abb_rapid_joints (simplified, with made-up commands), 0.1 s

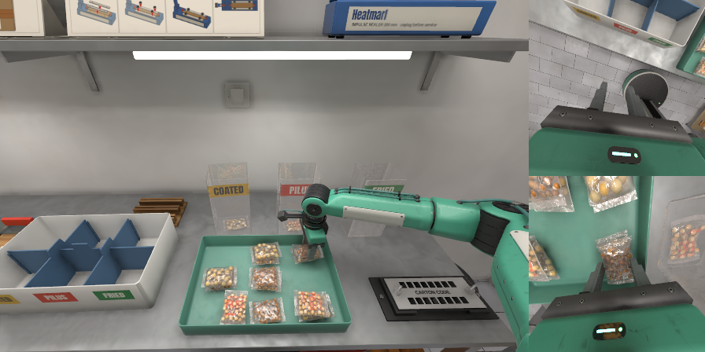R joints 75 46 -91 105 77 -82 -28, 556 -221 847, 0 -1 -100, 100 -4 0, 48. L joints 133 102 -100 133 102 -113 35, 329 471 1125, 15 0 -99, 2 -100 0, 36. Torso joints 629. Base. Head -9 34. Camera 141 -12 1439, 81 -12 -57, -15 -99 0
T_ROB_R: MoveAbsJ [75.1,46.3,-90.5,104.9,76.6,-81.9,-27.9], v10, fine, tool0;
T_ROB_R: g_MoveTo 48.2;
T_ROB_L: MoveAbsJ [133.4,101.6,-99.6,132.8,102.4,-112.5,35.4], v10, fine, tool0;
T_ROB_L: g_MoveTo 35.6;
Set_torso [629.5];
Set_base [0.0,0.0,0.0];
Set_head [-8.6,34.4];

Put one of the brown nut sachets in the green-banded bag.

T_ROB_R: MoveAbsJ [75.1,46.1,-90.5,104.7,76.7,-82.0,-28.0], v10, fine, tool0;
T_ROB_R: g_MoveTo 38.2;
Set_base [0.1,0.0,0.0];
